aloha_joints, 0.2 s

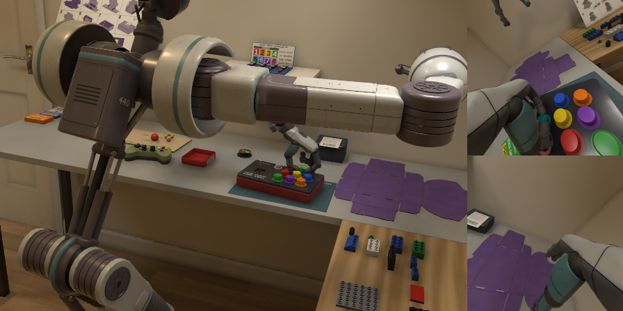R joints 122 84 -90 95 78 -60 23, 713 -635 282, 0 1 -100, 99 -16 0, 119, tips 21 -14 152, 30 130 154, 6 130 155. L joints 98 12 -89 89 65 -50 10, 674 -258 45, 0 0 -100, -36 93 0, 5, tips 24 -39 133, 27 -73 135, 9 -55 79. Torso joints 438. Base. Camera -881 -785 729, 83 43 -36, 48 -88 5
[1.710, 0.215, -1.551, 1.554, 1.131, -0.878, 0.180, 0.04, 0.024, -0.039, 0.133, 0.027, -0.073, 0.135, 0.009, -0.055, 0.079, 2.131, 1.467, -1.572, 1.651, 1.353, -1.051, 0.403, 1.00, 0.021, -0.014, 0.152, 0.030, 0.130, 0.154, 0.006, 0.130, 0.155, 0.438, 0.000, 0.000, 0.000]

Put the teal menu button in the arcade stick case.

[1.709, 0.214, -1.552, 1.553, 1.131, -0.878, 0.180, 0.04, 0.024, -0.038, 0.133, 0.027, -0.073, 0.135, 0.009, -0.055, 0.079, 2.131, 1.466, -1.572, 1.651, 1.353, -1.050, 0.403, 1.00, 0.021, -0.014, 0.152, 0.030, 0.130, 0.154, 0.006, 0.130, 0.155, 0.438, 0.000, 0.000, 0.000]
